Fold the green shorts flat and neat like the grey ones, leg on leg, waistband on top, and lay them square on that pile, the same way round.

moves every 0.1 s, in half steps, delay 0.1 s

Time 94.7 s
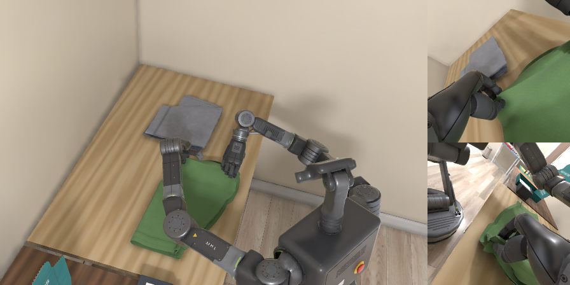C547 R550838526497599488472487405002t514543622i516560625m504558624r487555622l473556609e625814536 L499838539502600504473504404000t518456622i522439627m503443625r487449622l472448609e501803438

R499488490503500499500 L496484486
R499492493 L498490492r500501500
R500496496
hold
Lm502514494
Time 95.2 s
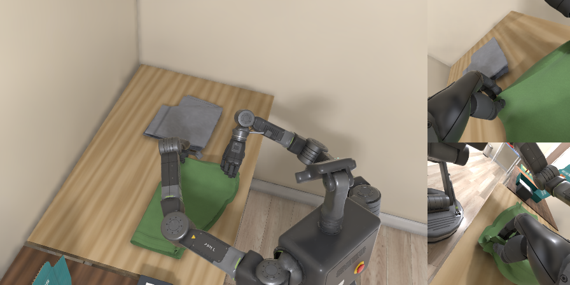C547 R550835524498599489472489405002t514543622i516560625m504558624r487555622l473556609e625813536 L498835537502600504473505404000t518456622i522439627m503443625r487450622l472448609e499802437

L502498497
hold
Lm501514493
hold
Lt503465479
R500496496 L500494496
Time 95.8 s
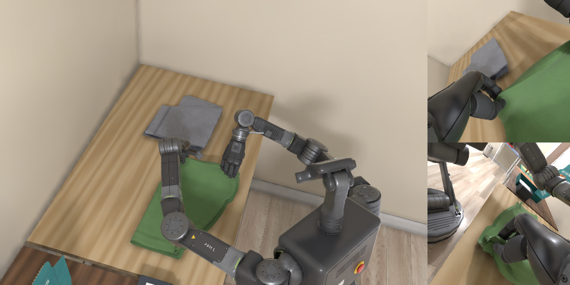C547 R550835524497599489472489405002t514543622i516560625m504558624r487555622l473556609e625813536 L498836537502600504473504404000t518456622i522439627m505443626r487450622l472448609e499802437

R499490490 L499488490l500501500
R497482485503500499500 L498482487i497530486m500515492
R496480482 L498478483t503465478r500501500
R497480480503500499500 L496478482
R497480477503500499500 L496478479
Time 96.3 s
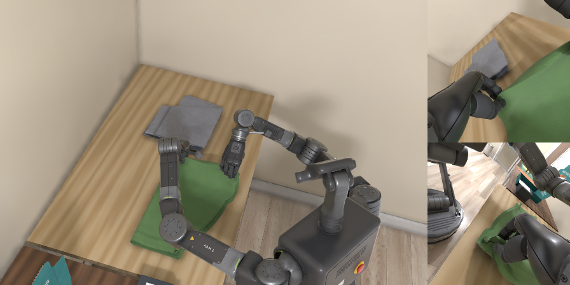C547 R549833521498600490472490404002t514543622i516560625m504558624r487555622l473556609e624812536 L498832534502600504473504404000t518456622i522439627m505443626r487451622l472449609e498802435

R495478476 L494476478
R493478475503500499500 L493476475
R494478474504500500500 L494476474
R493478471 L495478472
R494480469503500499500 L495478472e487490474
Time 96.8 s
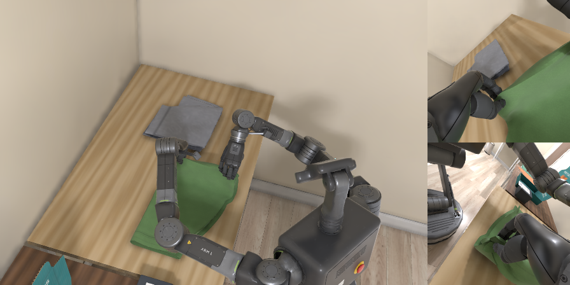C547 R547828515498600494472493404002t514543622i516560625m504558624r487555622l473556609e621811536 L496827528502600504473505404000t518456622i522439627m505443626r487451622l472449609e495800430

R493480468503500499500 L493480471502500501500
R494482467503500499500e488486498 L493482468
R492482466504500500500 L492484466
R493484464 L491484463501500498500
R490484460503500499500 L492486461503500499500
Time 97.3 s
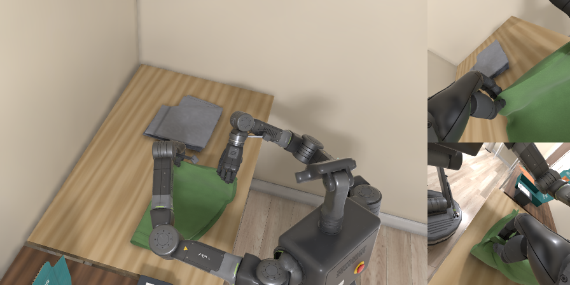C547 R545823507499600497473496404002t514543622i516560625m504558624r487555622l473556609e619808535 L494823521501600505473505404000t518456622i522439627m505443626r487451622l472449609e491799423

R490486460503500499500 L490486460503500499500
R490486457505500498500 L489486459503500499500
R491490458 L489490459503500499500
R490494460504500500500 L490494460503500499500
R492500461504500500500 L492500461503500499500
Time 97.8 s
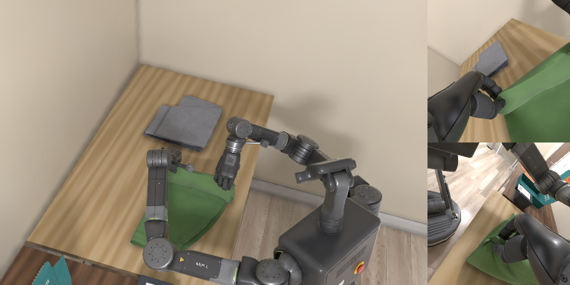C547 R542821497500600500473500404002t514543622i516559625m504558624r487555622l473556609e613806533 L491821511502600508473508404000t518456622i522439627m505443626r487451622l472449609e488800413

R491504458505500498500e482492492 L492506461503500499500
R490510460505500498500e486482497 L492510461504500498500
R490514460e488484498 L492514461
R494518462503500499500 L492516461503500499500
R495518465505500498500 L493520464503500499500
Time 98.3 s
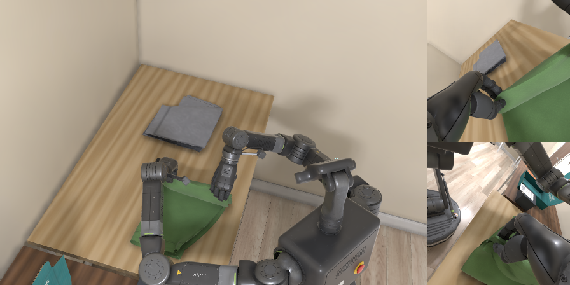C547 R539824486501600504473504404002t514543622i516559625m504558624r487555622l473556609e609804531 L488824500503599511473512404000t518456622i522439627m505443626r487451622l472449609e486804399

R492520466 L492518466
R492520466504500500500 L493518468503502499500
R494520469503500499500 L494518469503500499500
R495518472504500500500 L496520470503500499500
R495520472 L495518472
